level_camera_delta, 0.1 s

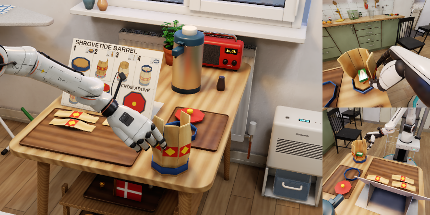R 11 889 1427, 45 80 40, 66 0 -75, 32, tips 21 30 177, 22 102 178, 9 64 89, -14 61 79, -31 59 72. Base. Camera 1772, 2 47 88, 100 -4 0

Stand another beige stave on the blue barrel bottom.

R500504500500500500485t500514498i501487497m500499500r500500500l501499501 B500500500
